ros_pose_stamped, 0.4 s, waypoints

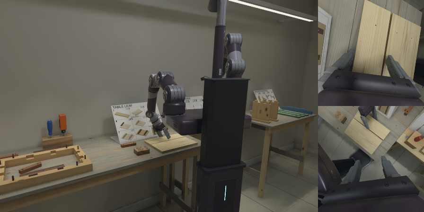R 315 -162 1152, 14 39 -91, 89 -45 -5, 59. L 459 89 853, -7 -50 -86, -94 -26 23, 94. Base. Camera -1034 649 1414, 93 -32 -20, -32 -95 2
right_pose: {position: {x: 0.3152, y: -0.1615, z: 1.1516}, orientation: {x: -0.835, y: -0.508, z: -0.164, w: 0.132}}
right_gripper: {position: 0.0590}
left_pose: {position: {x: 0.4587, y: 0.0893, z: 0.8529}, orientation: {x: 0.783, y: -0.563, z: 0.121, w: 0.234}}
left_gripper: {position: 0.0940}
base: {forward: 0.0000, left: 0.0000, turn_left: 0.000}

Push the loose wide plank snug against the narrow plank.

right_pose: {position: {x: 0.3146, y: -0.1571, z: 1.1476}, orientation: {x: -0.835, y: -0.508, z: -0.165, w: 0.131}}
left_pose: {position: {x: 0.4492, y: 0.0862, z: 0.8529}, orientation: {x: 0.783, y: -0.563, z: 0.121, w: 0.234}}
